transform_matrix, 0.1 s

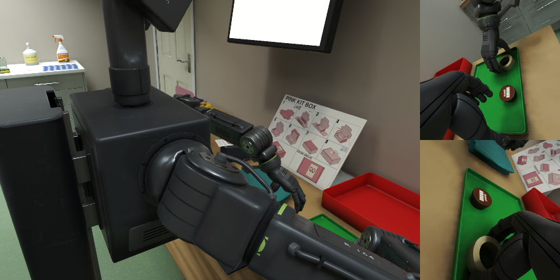R 477 -184 780, 0 0 -100, 51 86 0, 48, tips 13 7 104, 18 66 105, 3 68 105, -11 62 102, -23 64 92. L 444 1 878, 0 0 -100, -50 87 0, 61, tips 12 -3 105, 18 -76 106, 3 -76 105, -11 -77 102, -23 -78 91. Base. Camera -79 -489 1379, 46 79 -40, 86 -50 0
right matrix: -0.862 0.507 0.001 0.477 0.507 0.862 0.002 -0.184 0.000 0.002 -1.000 0.780; gripper: 0.048; thumb: 0.013 0.007 0.104; index: 0.018 0.066 0.105; middle: 0.003 0.068 0.105; ring: -0.011 0.062 0.102; little: -0.023 0.064 0.092
left matrix: -0.867 -0.499 -0.003 0.444 -0.499 0.867 0.001 0.001 0.002 0.002 -1.000 0.878; gripper: 0.061; thumb: 0.012 -0.003 0.105; index: 0.018 -0.076 0.106; middle: 0.003 -0.076 0.105; ring: -0.011 -0.077 0.102; little: -0.023 -0.078 0.091
base: 0.000 0.000 0.000

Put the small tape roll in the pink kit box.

right matrix: -0.862 0.507 0.001 0.477 0.507 0.862 0.001 -0.184 -0.001 0.002 -1.000 0.790; gripper: 0.033; thumb: 0.013 0.019 0.104; index: 0.017 0.058 0.104; middle: 0.003 0.064 0.105; ring: -0.011 0.061 0.101; little: -0.023 0.063 0.092
left matrix: -0.867 -0.499 -0.003 0.444 -0.499 0.867 0.000 0.001 0.003 0.002 -1.000 0.878; gripper: 0.062; thumb: 0.013 -0.002 0.105; index: 0.018 -0.077 0.106; middle: 0.003 -0.077 0.105; little: -0.023 -0.079 0.091
